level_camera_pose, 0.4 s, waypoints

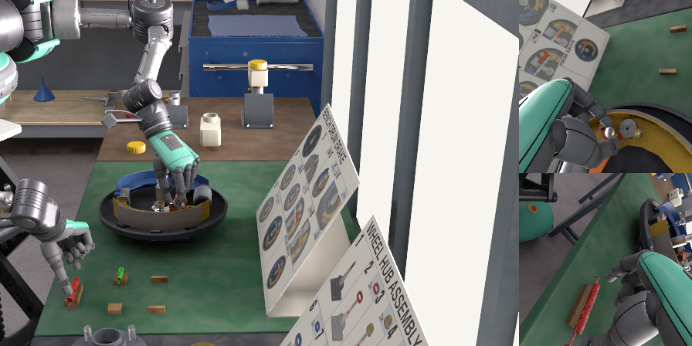R -329 754 1280, 27 96 0, -5 2 100, 53, tips 15 0 124, 15 94 125, 6 43 74, -10 40 66, -21 39 60. L -164 694 1486, 0 100 -1, -73 1 68, 6, tips 15 -32 124, 16 -61 125, 6 -45 63, -10 -43 56, -22 -42 51. Base. Camera 800, 1 39 92, 100 -2 0
R418688570527596500495502600053t500500500i500500500m500500500r500500500l500500500 L459674621500600499427501568006t500500500i500500500m500500500r500500500l500500500 B500500500

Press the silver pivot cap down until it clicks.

Rr500499499l500499499 L459674621500600499427501568012t500505500i499495500m500502509r500502508l500502506
